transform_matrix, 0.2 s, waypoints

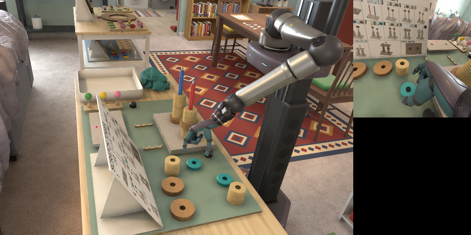R 481 232 85, 24 40 -88, 86 -51 1, 48, tips 15 4 124, 15 89 126, 6 43 74, -10 40 66, -21 39 60. Base. Camera 881 1063 773, -30 -81 -51, -95 31 8
matrix: 0.447 0.861 0.243 0.481 0.762 -0.509 0.400 0.232 0.468 0.006 -0.884 0.085; gripper: 0.048; thumb: 0.015 0.004 0.124; index: 0.015 0.089 0.126; middle: 0.006 0.043 0.074; ring: -0.010 0.040 0.066; little: -0.021 0.039 0.060
base: 0.000 0.000 0.000

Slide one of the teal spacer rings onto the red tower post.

matrix: 0.458 0.854 0.245 0.481 0.754 -0.520 0.402 0.233 0.470 0.001 -0.882 0.086; index: 0.015 0.090 0.126
